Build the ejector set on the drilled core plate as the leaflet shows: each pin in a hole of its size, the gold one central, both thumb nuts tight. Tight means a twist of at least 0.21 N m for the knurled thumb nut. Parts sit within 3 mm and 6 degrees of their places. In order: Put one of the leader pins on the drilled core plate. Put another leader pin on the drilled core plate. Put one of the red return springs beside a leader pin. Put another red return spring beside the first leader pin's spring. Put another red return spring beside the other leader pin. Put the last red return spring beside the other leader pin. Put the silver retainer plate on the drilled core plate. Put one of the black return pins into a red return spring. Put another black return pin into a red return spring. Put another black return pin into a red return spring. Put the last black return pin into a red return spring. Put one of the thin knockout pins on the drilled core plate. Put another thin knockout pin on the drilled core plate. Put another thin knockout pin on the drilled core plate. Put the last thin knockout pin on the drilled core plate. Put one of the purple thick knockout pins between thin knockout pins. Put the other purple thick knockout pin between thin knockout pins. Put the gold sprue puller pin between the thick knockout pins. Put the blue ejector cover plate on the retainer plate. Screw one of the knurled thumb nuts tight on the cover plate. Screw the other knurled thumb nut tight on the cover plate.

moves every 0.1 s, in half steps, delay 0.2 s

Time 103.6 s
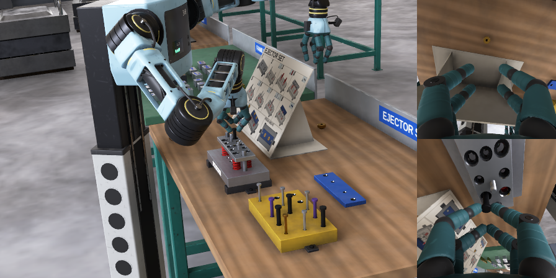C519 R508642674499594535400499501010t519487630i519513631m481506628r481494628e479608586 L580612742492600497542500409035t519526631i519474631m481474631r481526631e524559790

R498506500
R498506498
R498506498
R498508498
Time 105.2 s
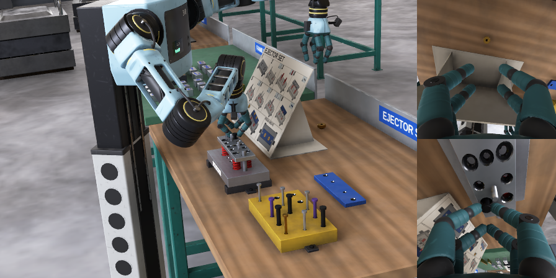C519 R508645674499594535400499501010t519487630i519513631m481506628r481494628e479608586 L580612742492600497542500409035t519526631i519474631m481474631r481526631e524559790

Rt500497500i500503500m500503500r500497500
hold
Rt500499500i500502500m500504501r500495501
Ri500502500m500506501r500493501
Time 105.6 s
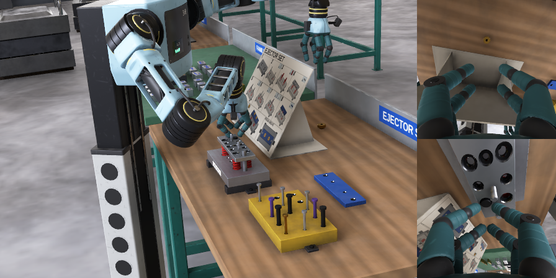C519 R508645674499594535400499501016t519483631i519516631m481509628r481491628e478608585 L580612742492600497542500409035t519526631i519474631m481474631r481526631e524559790

Rt500499500m500507502r500493502
Rm500506502r500494502
Ri500501500
R500488496t500498500i500502500m500504501r500496501
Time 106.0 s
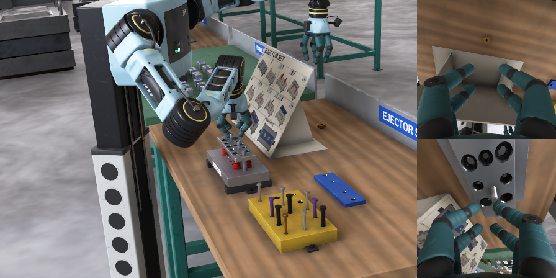C519 R508645674499594535400499501019t519482631i519518631m481516630r481485630e478608585 L580612742492600497542500409035t519526631i519474631m481474631r481526631e524559790

R500472494
R506458475500504500500
R514454445500506500500
R527458410500512500500
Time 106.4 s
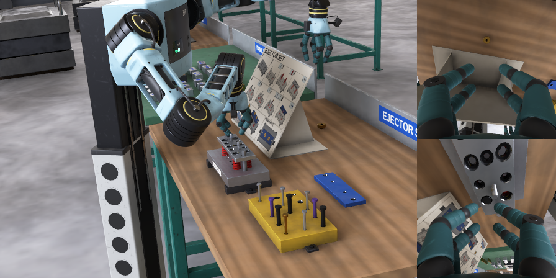C519 R508642673500594535400499501022t519481631i519519631m481519631r481481631e479607585 L580612742492600496542500409035t519526631i519474631m481474631r481526631e524559790

R535468379500516500500
R541478358500520500500
R544486348500522500500
R546492346498524498500
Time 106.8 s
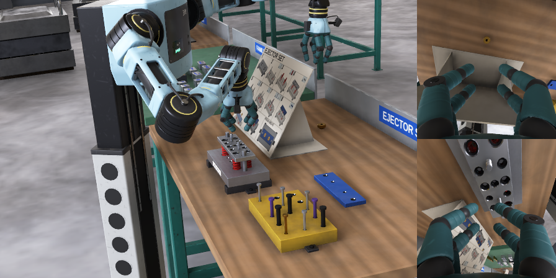C519 R514636656502594535400499509023t519480631i519519631m481519631r481481631e471600573 L580612741492600496542500409035t519526631i519474631m481474631r481526631e524559790

R546494346498526498500
R546496346498528498500
R546496346498528500500
R548496344498528500500
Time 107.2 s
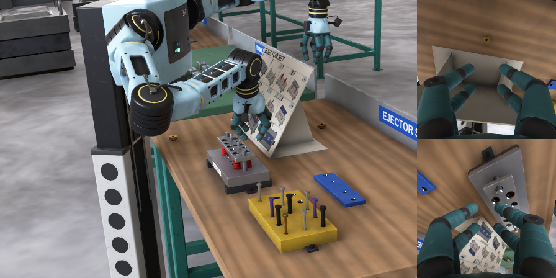C519 R523635627508594534403500525023t519480631i519519631m481519631r481481631e458590563 L580612741492600496542500409035t519526631i519474631m481474631r481526631e523559790

R548496344498526500500
R548498344498526498500
R546504346498524498500
R543516352498522498500
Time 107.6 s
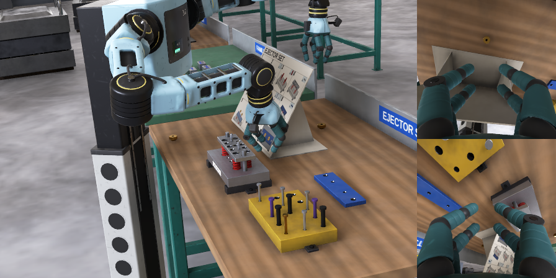C519 R530634605512594533407499537023t519480631i519519631m481519631r481481631e451583560 L580612741492600497542500409035t519526631i519474631m481474631r481526631e524559790

R540532365498520500500
R532546391498516500500
R520554428498512500500
R509548463
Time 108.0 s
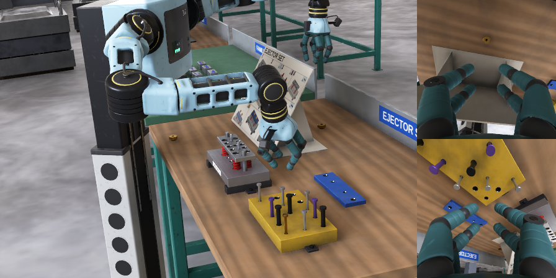C519 R538639581516594531413499549023t519480631i519519631m481519631r481481631e452583560 L580611741492600497542500409035t519526631i519474631m481474631r481526631e523559790

R503532486
hold
hold
hold
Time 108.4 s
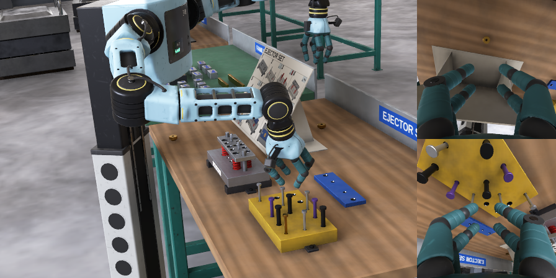C519 R539644577517594530414499550023t519480631i519519631m481519631r481481631e453585561 L580611741492600497542500409035t519526631i519474631m481474631r481526631e523559790

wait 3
R498498502
hold
R498498502
hold
hold
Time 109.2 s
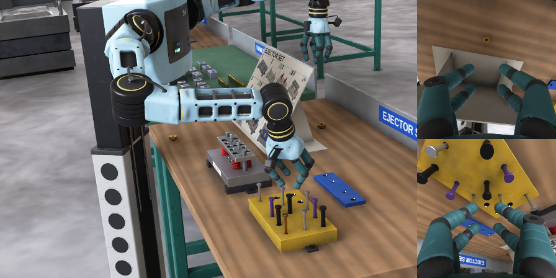C519 R539645578517594530414500550023t519480631i519519631m481519631r481481631e453585561 L580611741492600497542500409035t519526631i519474631m481474631r481526631e523559790

R498506502
R496516502
R496528502
R496534500
R498534500
R498528500
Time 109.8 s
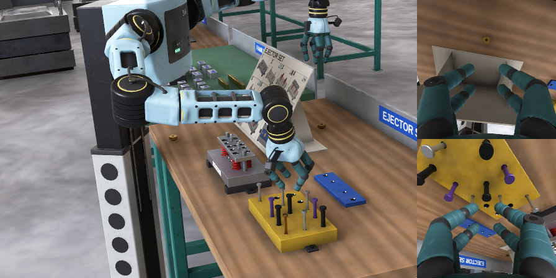C519 R538648578517594530414499550023t519480631i519519631m481519631r481481631e453586561 L580611741492600497542500409035t519526631i519474631m481474631r481526631e523559790

R498518500
hold
R498502500
Rt500504500i500495500m500495500r500505500
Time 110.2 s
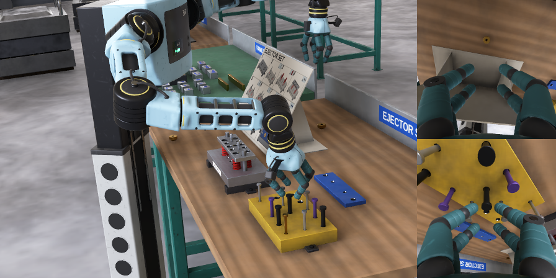C519 R539652578517594530414499550023t519480631i519519631m481519631r481481631e453587562 L580611741492600497542500409035t519526631i519474631m481474631r481526631e523559790

hold
Rm500495500r500505500
Rt500500501i500499499m500499499r500502499
Rt500503499i500494498m500494498r500507498
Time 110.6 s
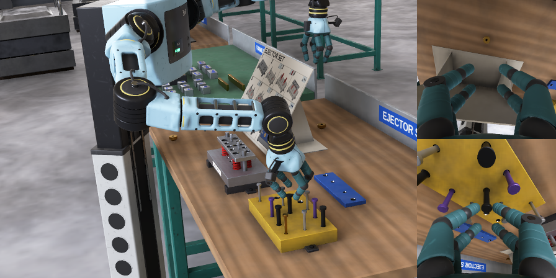C519 R539652578517594530414500550015t519484631i519515631m481515631r481486631e453587562 L580611741492600497542500409035t519526631i519474631m481474631r481526631e523559790

Rt500503500i500498500m500499500r500501500
Rt500503499i500495499m500495499r500505499
Rt500507497i500490496m500491496r500509496
Rt500509496i500484493m500486494r500514494
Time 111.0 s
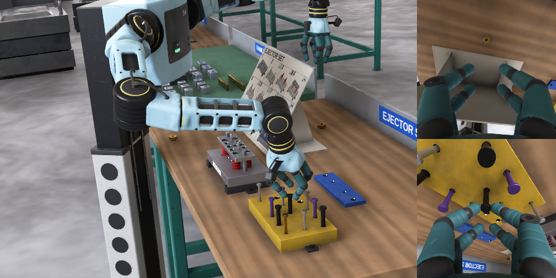C519 R539652578517594530414500550013t519485631i519514631m481512630r481489630e453587562 L580611741492600497542500409035t519526631i519474631m481474631r481526631e523559790

Rm500489495r500511495
Rt500509497r500509496
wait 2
R498478500i500485494
R498458502
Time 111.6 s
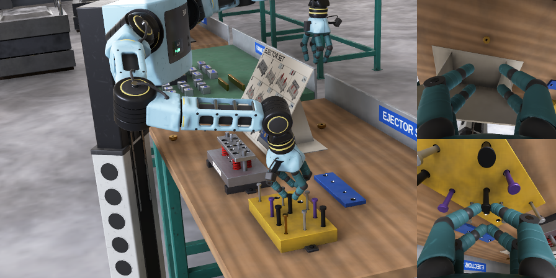C519 R539652578517594530414500550010t519486630i519513630m481506628r481495628e453587562 L580611741492600497542500409035t519526631i519474631m481474631r481526631e523559790

R496434502500498500500
R495420510500494500500
R486404529500486500500
R476398556500478500500
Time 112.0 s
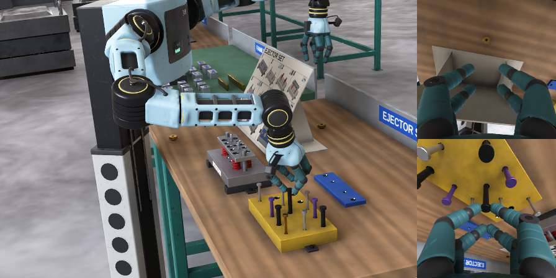C519 R538644578517594530413500550010t519486630i519513630m481506628r481495628e453585560 L580611741492600497542500409035t519526631i519474631m481474631r481526631e523559790

R461404589500468500500
R447420618500460500500
R439440641502456500500
R434458654502452502500
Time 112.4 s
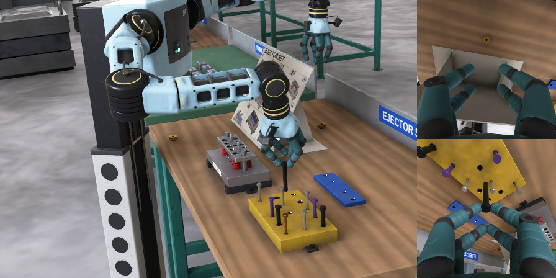C519 R533628590513594531407501536010t519486630i519513630m481506628r481495628e451580559 L580611741492600497542500409035t519526631i519474631m481474631r481526631e523559790

R432472658502448502500
R430478660502446502500e549526514
R430480660502446502500e564530519
R428482660502446502500e579540530
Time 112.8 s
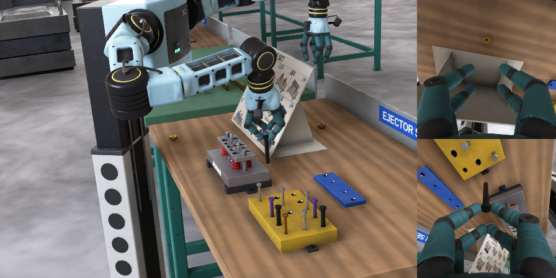C519 R524623612505594533401501513010t519486630i519513630m481506628r481495628e455582560 L580611741492600497542500409035t519526631i519474631m481474631r481526631e524559790

R428482660502446502500
R428484660502446500500
R428486660502450500500
R430494656502454500500
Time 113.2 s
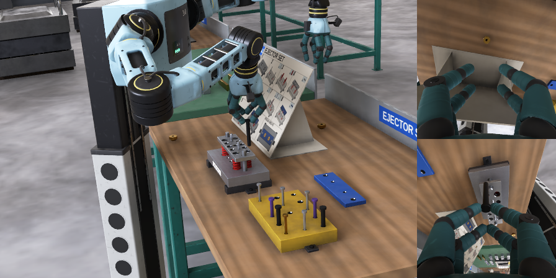C519 R512620641493594533402500480010t519486630i519513630m481506628r481495628e469589566 L580611741492600497542500409035t519526631i519474631m481474631r481526631e524559790

R435512645502460500500
R444530627502466500500
R459546589502474500500
R472552552502484500500
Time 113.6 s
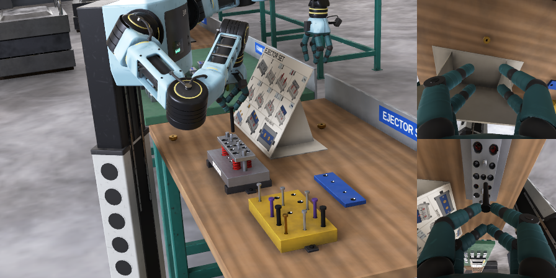C519 R502621665486594530409500458010t519486630i519513630m481506628r481495628e486596580 L580612742492600497542500409035t519526631i519474631m481474631r481526631e524559790

R486540521502492500500
R492524507
R496508500i500484493
hold
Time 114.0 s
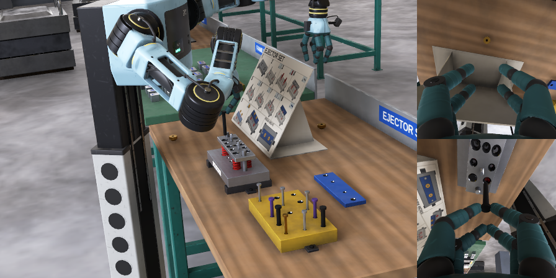C519 R499628671483594529413500451010t519486630i519513630m481506628r481495628e487600585 L580612742492600497542500409035t519526631i519474631m481474631r481526631e524559790

hold
hold
R496502498
R496504496
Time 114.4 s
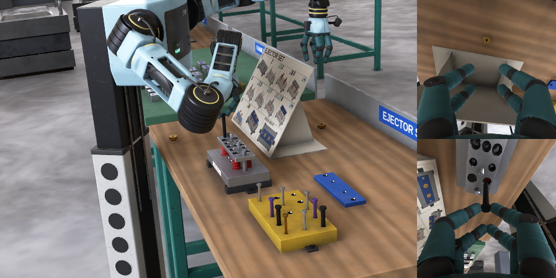C519 R499628672483594530413500451010t519486630i519512630m481506628r481495628e487600585 L580612742492600496542500409035t519526631i519474631m481474631r481526631e524559790

R496506496
R496508496
R496510498
R496512498
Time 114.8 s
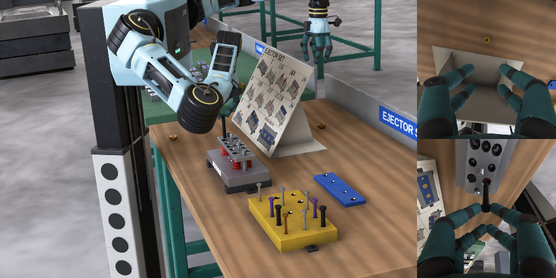C519 R498629671483594530413500451010t519486630i519512630m481506628r481495628e487600585 L580612742492600497542500409035t519526631i519474631m481474631r481526631e524559790

R498510498
R498508498
R498506498
R498506498
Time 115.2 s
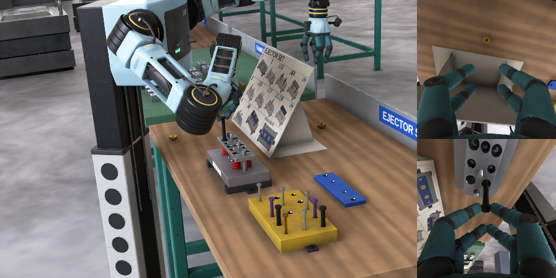C519 R498631671483594530413500451010t519486630i519512630m481506628r481495628e486601585 L580612742492600496542500409035t519526631i519474631m481474631r481526631e524559790

R498508500
R498510500
R496512500
R496514498
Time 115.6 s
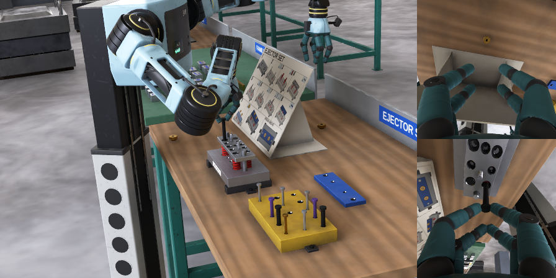C519 R498632671483594530413500451010t519486630i519512630m481506628r481495628e486601585 L580612742492600497542500409035t519526631i519474631m481474631r481526631e524559790

R496514498
R498514498
R498514498
R498514498
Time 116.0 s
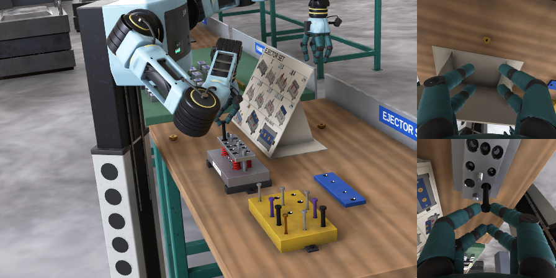C519 R498635671483594530413500451010t519486630i519512630m481506628r481495628e485602584 L580612742492600497542500409035t519526631i519474631m481474631r481526631e524559790

R498514498
R498514500
R498514500
R498514500
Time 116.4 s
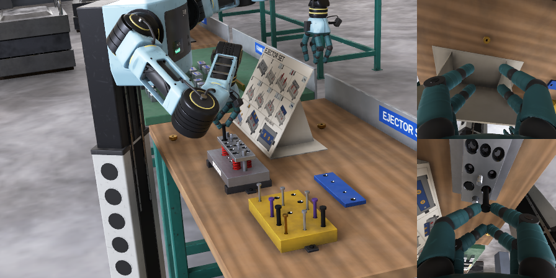C519 R498637671483594530413500451010t519486630i519512630m481506628r481495628e484603584 L580612742492600497542500409035t519526631i519474631m481474631r481526631e524559790

R498512498
R498512498
R498514498
R498514498
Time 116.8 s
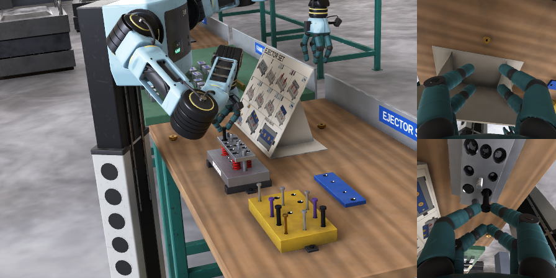C519 R498640671483594530413500451010t519486630i519512630m481506628r481495628e483603584 L580612742492600497542500409035t519526631i519474631m481474631r481526631e524559790

R498514498
R498514498
R498512500
R498508500
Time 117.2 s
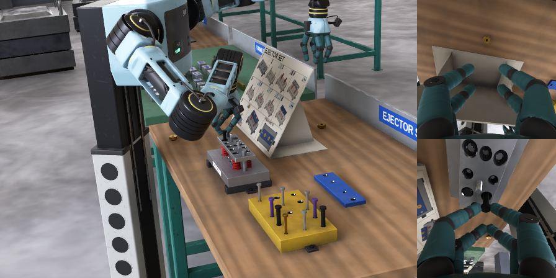C519 R498642671483594530413500451010t519486630i519512630m481506628r481495628e482604584 L580612742492600497542500409035t519526631i519474631m481474631r481526631e524559790

R498506500
R498506498
R498508498
R498508498
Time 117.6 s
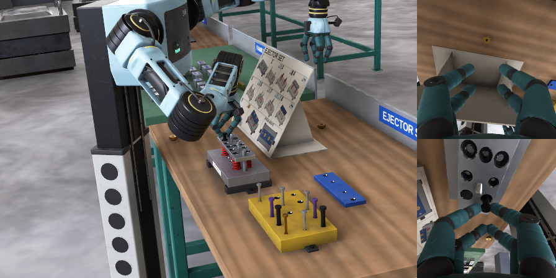C519 R498643671483594530413500451010t519486630i519512630m481506628r481495628e482604584 L580612742492600497542500409035t519526631i519474631m481474631r481526631e524559790

hold
hold
hold
R496500500
